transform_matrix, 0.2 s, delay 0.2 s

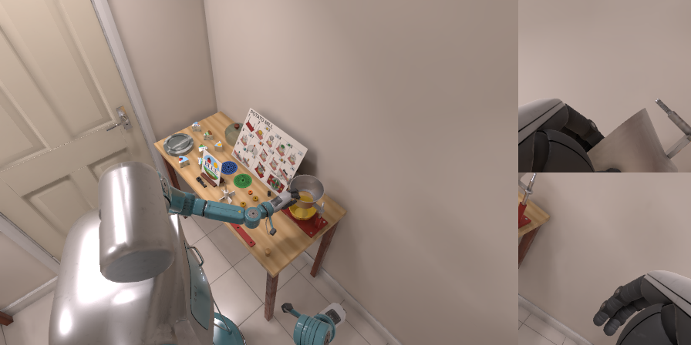R 458 -163 290, -2 2 -100, 95 32 -2, 40, tips 16 20 124, 24 75 125, 7 75 125. L 554 340 187, 72 29 -63, -58 -24 -77, 2, tips 16 -41 122, 21 -57 122, 5 -58 120. Base. Camera 211 -335 1211, 17 64 -75, 97 -25 0
right matrix: -0.320 0.947 -0.024 0.458 0.947 0.321 0.017 -0.163 0.024 -0.017 -1.000 0.290; gripper: 0.040; thumb: 0.016 0.020 0.124; index: 0.024 0.075 0.125; middle: 0.007 0.075 0.125
left matrix: 0.375 -0.583 0.720 0.554 -0.927 -0.243 0.286 0.340 0.009 -0.775 -0.632 0.187; gripper: 0.002; thumb: 0.016 -0.041 0.122; index: 0.021 -0.057 0.122; middle: 0.005 -0.058 0.120
base: 0.000 0.000 0.000

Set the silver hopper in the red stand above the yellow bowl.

right matrix: -0.320 0.947 -0.023 0.458 0.947 0.321 0.017 -0.164 0.024 -0.017 -1.000 0.290; index: 0.024 0.074 0.125
left matrix: 0.374 -0.583 0.721 0.554 -0.927 -0.244 0.284 0.339 0.010 -0.775 -0.632 0.155; gripper: 0.000; thumb: 0.018 -0.053 0.117; index: 0.021 -0.050 0.119; middle: 0.005 -0.052 0.117
